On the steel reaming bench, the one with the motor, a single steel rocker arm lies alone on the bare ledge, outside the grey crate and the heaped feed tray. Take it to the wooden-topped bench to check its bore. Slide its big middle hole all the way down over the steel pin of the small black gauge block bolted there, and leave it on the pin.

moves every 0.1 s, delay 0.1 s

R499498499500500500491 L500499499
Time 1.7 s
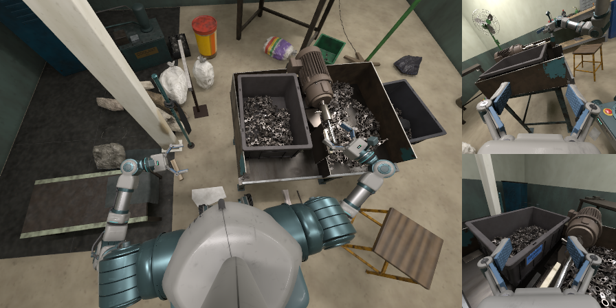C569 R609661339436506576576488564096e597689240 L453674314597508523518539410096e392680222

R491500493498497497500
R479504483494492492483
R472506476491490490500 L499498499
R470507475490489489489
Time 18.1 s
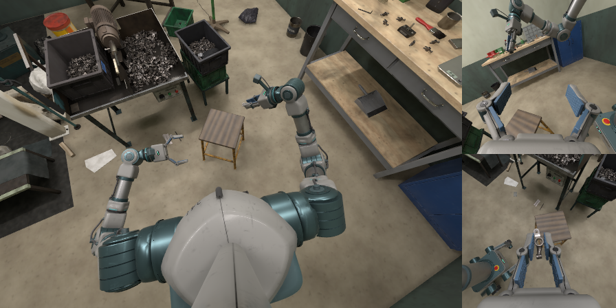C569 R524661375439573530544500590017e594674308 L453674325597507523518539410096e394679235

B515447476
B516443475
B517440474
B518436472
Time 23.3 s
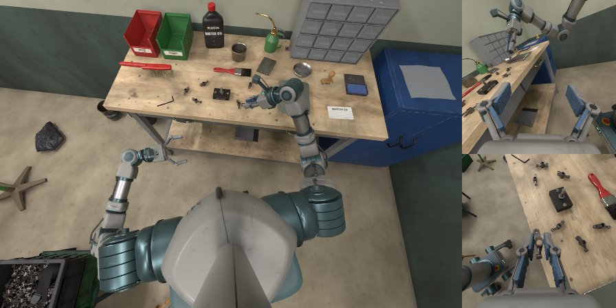C569 R522662374439573530544500590017e588674308 L452674324597507522518539410096e388679235

B534513481
B529511484
B523508487
B518506490
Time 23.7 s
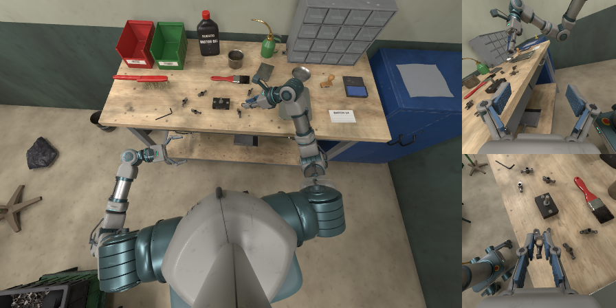C569 R522662374439573530544500590017e589674307 L452674324597507522518539410096e390679232

B512505493
B506503496
hold
hold
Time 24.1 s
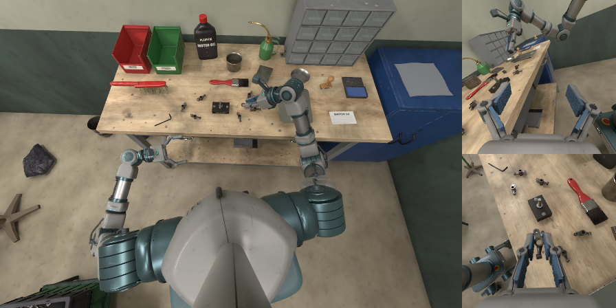C569 R522662374439573530544500590017e589674306 L452674324597507522518539410096e390679232

hold
hold
hold
hold
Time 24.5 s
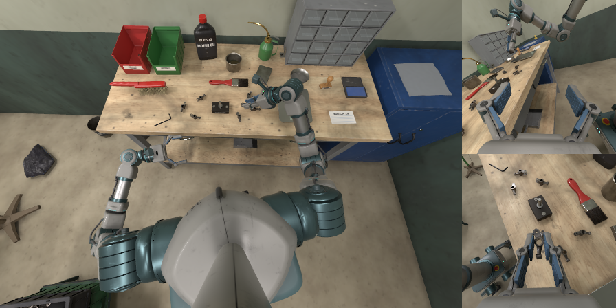C569 R522661374439573530544500590017e588674307 L451674324597507523518539410096e389679232

hold
R484502507
R468507516
R461508520
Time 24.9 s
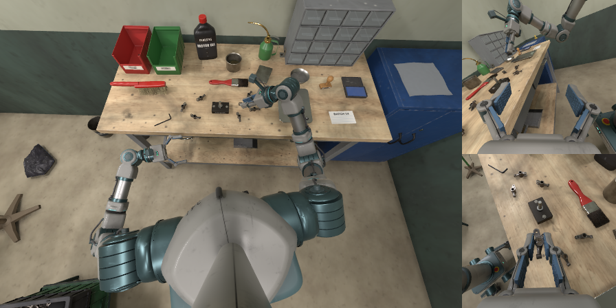C569 R517663377438573529543500590017e585674309 L451674324597507523518539410096e389679232

R461508519
R461507518501500500500
R463507518
R467507517
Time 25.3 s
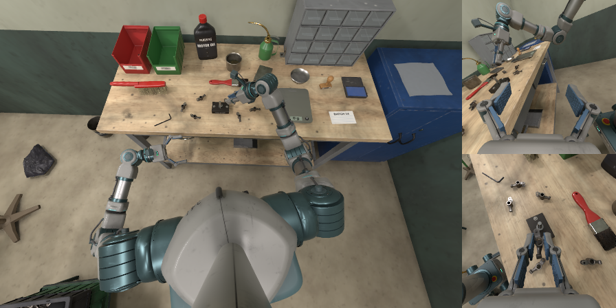C569 R500667386439573529543500590017e573673315 L451674324597507523518539410096e389679232

R473508513
R484509507
R494508502
R500504500
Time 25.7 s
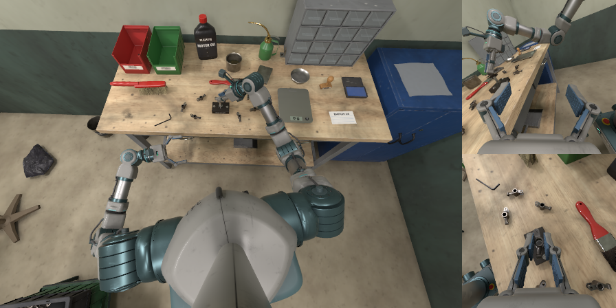C569 R490672391439573529543500590017e564672318 L451674324597507523518539410096e390679232

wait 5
R502498499
hold
hold
hold
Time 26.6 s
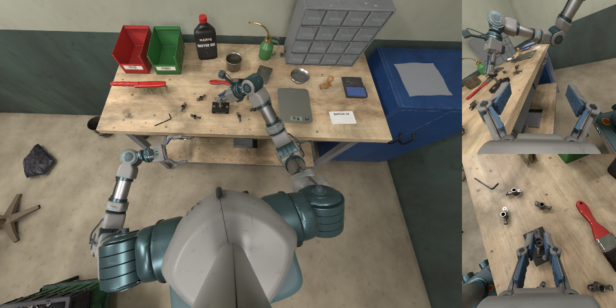C569 R490673391439573529543500590017e564672318 L451674324597507523518539410096e390679232

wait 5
R502500498
R502502497
R501503498
R501503499
R501503499
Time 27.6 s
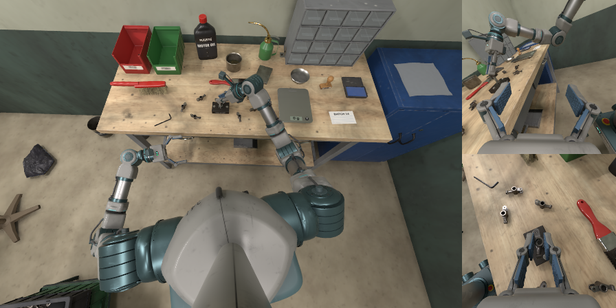C569 R490674391439573530543500590017e564673317 L451674324597507523518539410096e389679232

R501502499
R501502499
R501502498
hold
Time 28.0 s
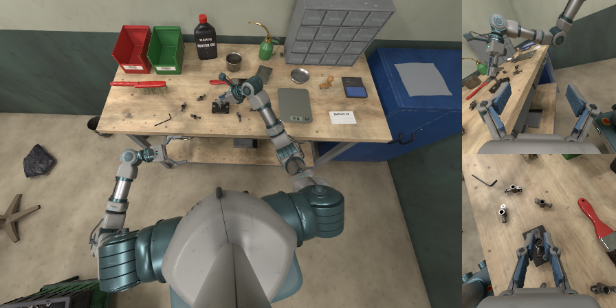C569 R490676391439573530543500590017e564674316 L451674324597507523518539410096e390679232

hold
hold
R501503498
R501509498
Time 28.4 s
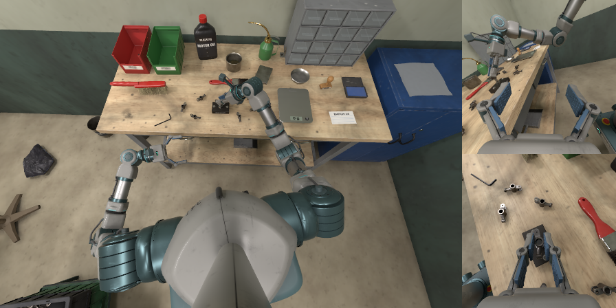C569 R490676391439573530543500590017e564674316 L451674324597507523518539410096e390679232

R501511498
R501510498
R501507498
R501505498
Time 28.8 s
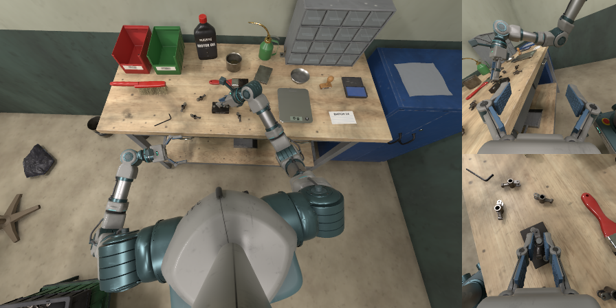C569 R490682391439573530543500590017e564676314 L451674324597507523518539410096e389679232

R501503498
hold
hold
R501502498499500500526
hold
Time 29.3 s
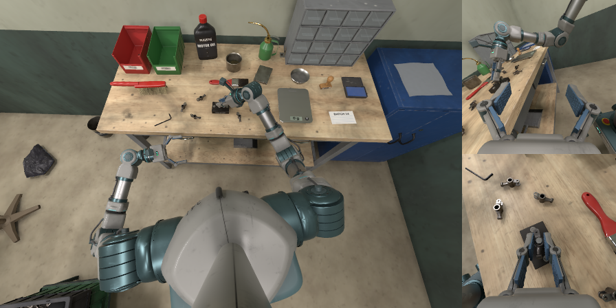C569 R490682391438573530543500590017e564676314 L451674324597507523518539410096e390679232

R501501499
hold
hold
R501498499
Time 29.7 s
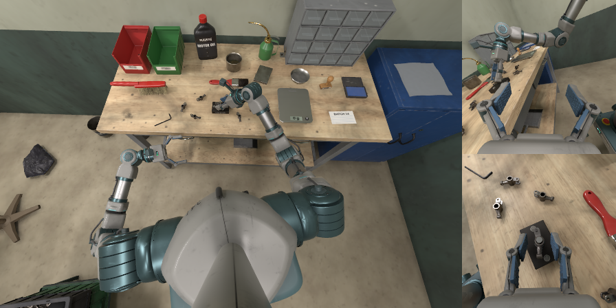C569 R491683391438573529543500590043e564676313 L451674324597507523518539410096e390679232

R502492498
R505481497
R510472496e507491509
R515468493
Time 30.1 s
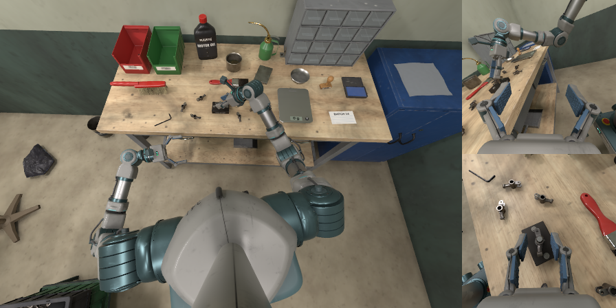C569 R492678390438573530544500590043e565675314 L451674324597507523518539410096e390679232

R520466490
R526463487
R529461486
R530462486
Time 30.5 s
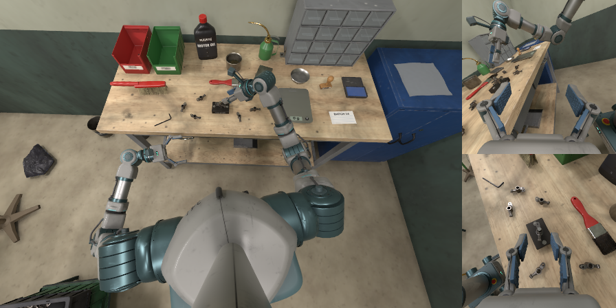C569 R500665386438573530544500590043e571672317 L451674324597507523518539410096e390679232

R523471489500499499500
R511486495
hold
R500499499
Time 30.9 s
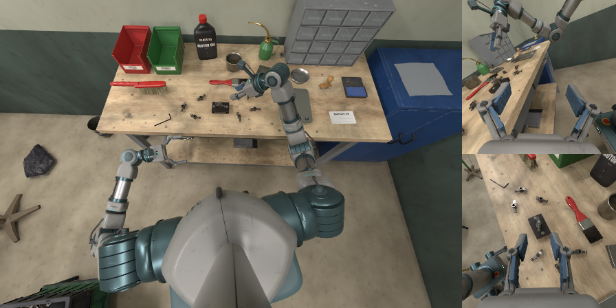C569 R508653382439573530543499590043e575669319 L451674324597507523518539410096e389679232

hold
hold
R501498499
hold
